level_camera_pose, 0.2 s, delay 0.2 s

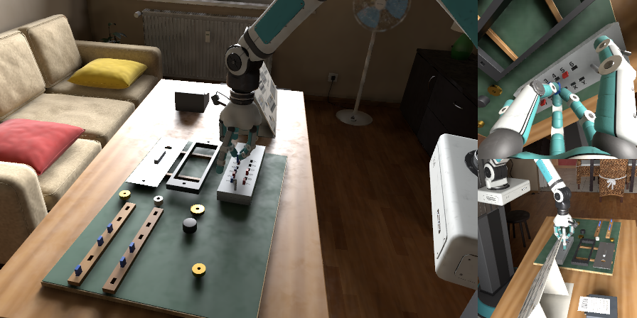R 26 502 837, 0 100 0, 98 0 -20, 4, tips 0 -9 146, 89 -29 145, 6 8 147, -7 9 146, -89 -29 145. Base. Camera 591, 3 53 85, 100 -5 0
R507625459500600500598500480004t500500500i500500500m500500500r500500500l500500500 B500500500

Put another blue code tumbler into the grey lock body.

R506628459500600500599500483000t500512492m493490493r507491494
